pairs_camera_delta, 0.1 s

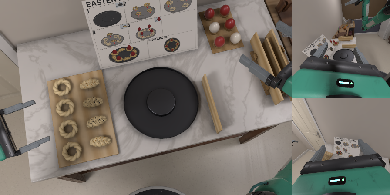R 258 -119 656, -66 -62 43, 74 -65 19, 110. L -274 61 753, 90 -37 23, 37 93 3, 88. Base. Camera 1149, -1 -32 -95

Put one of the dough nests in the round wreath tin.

R: position x=+15 y=-2 z=+48 rotation rx=-4.2 ry=+2.7 rz=-2.4 | L: position x=-4 y=+3 z=+31 rotation rx=-4.3 ry=-4.7 rz=-5.0 | base forward=+0 left=+0 turn_left=+0.0
